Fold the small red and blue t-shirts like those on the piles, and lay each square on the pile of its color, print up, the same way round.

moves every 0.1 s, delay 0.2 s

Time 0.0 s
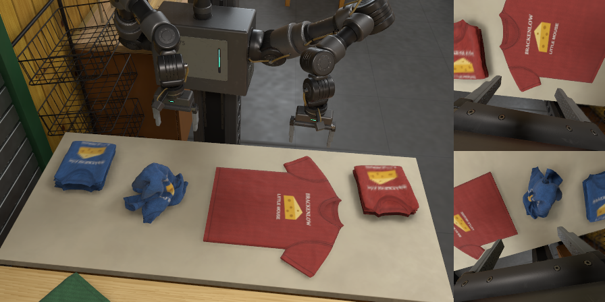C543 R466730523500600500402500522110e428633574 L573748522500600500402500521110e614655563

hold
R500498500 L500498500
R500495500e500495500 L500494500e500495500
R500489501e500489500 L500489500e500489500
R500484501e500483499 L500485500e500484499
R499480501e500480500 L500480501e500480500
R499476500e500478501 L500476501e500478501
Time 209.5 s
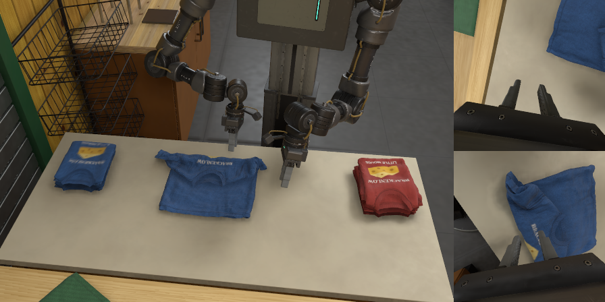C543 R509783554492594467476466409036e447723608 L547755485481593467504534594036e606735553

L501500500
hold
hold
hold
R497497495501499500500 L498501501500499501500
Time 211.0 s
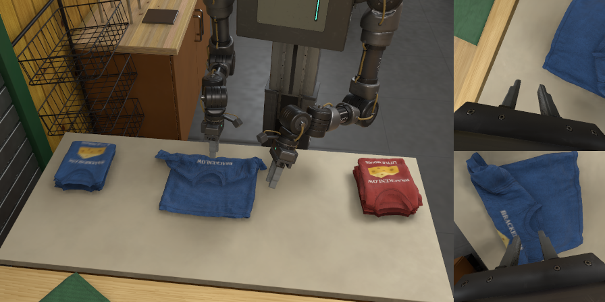C543 R491775536497597478482478404036e504738623 L538761488467585459489539591036e618735550

R474497472504497499500 L489510502500499506500
R473499473504498500500 L489511502502502504500
R473501474504499500500 L489511502504505502500
R472502474504499500500 L489511502504506501500
R472502473503500500500 L489512502504506500500
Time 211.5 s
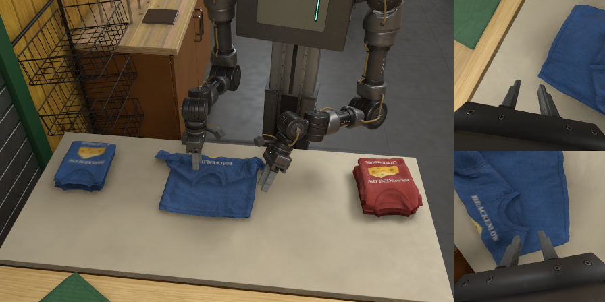C543 R477774521499599486487486402036e502738600 L532766489459583461486537592036e619735549

R473503473503500500500 L490512500505505500500
R474504474504499500500 L490512499505505500500
R474504474504499500500 L489513499505506501500
R473505475504499500500 L489513498505507501500
R476506477504499500500 L488515499506507499500
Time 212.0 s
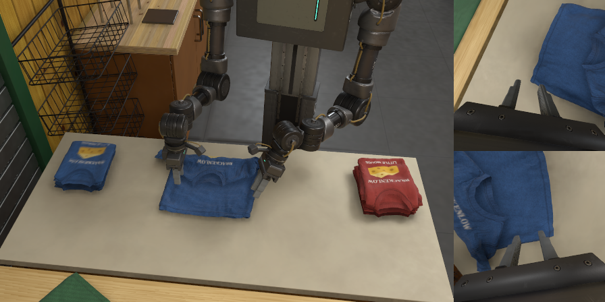C543 R462776507500600494488494401036e491733582 L526773489455585473495528596036e608735552

R481507481505499500500 L488517499507508497500
R488508487 L492515499507506493500
R494508492501500500500 L496513500506502488500
R497508496 L498511501505500485500
R498508497 L499509501505500484500e481484474
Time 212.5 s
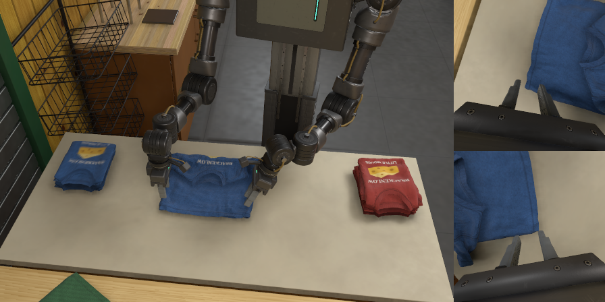C543 R453781498500600500489500401036e481727570 L521782489462592488508516598036e597731546

R498509498 L499509500505500484500e479482473
R498510497 L499509499505500484500e477480475
R499510498 L500507500505500485500e478480478
R500508499 L501504500504500487500e480480480
R500506500 L501503500503500491500e484484484
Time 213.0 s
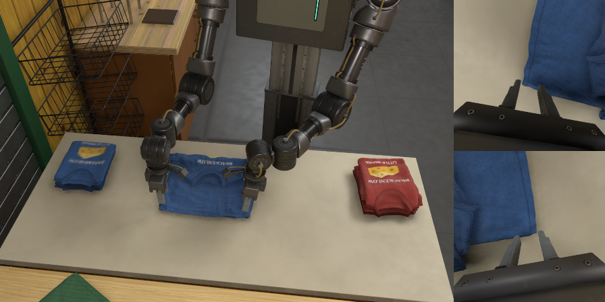C543 R452786497500600500489500401036e479726569 L520786489490599497511504599036e586721533

R500503500 L501502500502500494500
L501501500501500497500
hold
R500500500
hold
